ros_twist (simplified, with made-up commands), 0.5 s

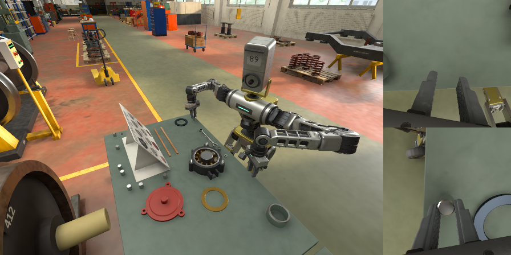R 182 -383 48, -2 17 -99, 99 10 0, 21. L 359 270 126, 0 0 -100, -46 -89 0, 28. Base. Camera 931 532 774, -51 -64 -58, -78 62 0

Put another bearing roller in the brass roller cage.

right_twist: {linear: {x: 0.032, y: 0.071, z: 0.150}, angular: {x: 0.01, y: 0.00, z: 0.18}}
right_gripper: {position: 0.018}
left_twist: {linear: {x: 0.000, y: 0.000, z: 0.000}, angular: {x: 0.00, y: 0.00, z: 0.00}}
left_gripper: {position: 0.028}
cmd_vel: {linear: {x: 0.000, y: 0.000}, angular: {z: 0.000}}
